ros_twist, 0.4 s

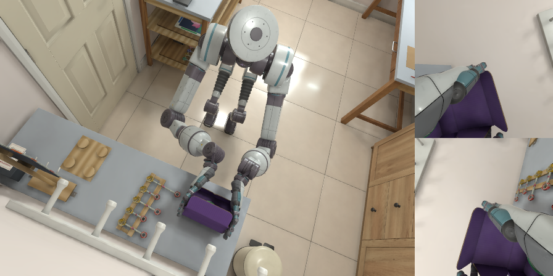R 971 41 206, 76 62 20, 65 -73 -21, 35, tips 72 128 92, 38 177 119, 7 190 125. L 973 62 215, 57 -80 21, -82 -53 20, 36, tips 74 -128 92, 37 -177 120, 7 -190 125. Base. Camera 1173 -42 1285, -41 -1 -91, -29 95 12

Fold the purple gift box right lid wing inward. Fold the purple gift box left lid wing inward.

right_twist: {linear: {x: -0.072, y: 0.015, z: -0.028}, angular: {x: -0.03, y: -0.09, z: 0.03}}
right_gripper: {position: 0.034}
right_thumb: {thumb_x: 0.000, thumb_y: 0.000, thumb_z: 0.000}
right_index: {index_x: 0.000, index_y: 0.000, index_z: 0.000}
right_middle: {middle_x: 0.000, middle_y: 0.000, middle_z: 0.000}
left_twist: {linear: {x: -0.074, y: 0.005, z: -0.029}, angular: {x: 0.01, y: -0.09, z: -0.02}}
left_gripper: {position: 0.035}
left_thumb: {thumb_x: 0.000, thumb_y: 0.000, thumb_z: 0.000}
left_index: {index_x: 0.000, index_y: 0.000, index_z: 0.000}
left_middle: {middle_x: -0.002, middle_y: -0.005, middle_z: -0.006}
cmd_vel: {linear: {x: 0.000, y: 0.000}, angular: {z: 0.000}}
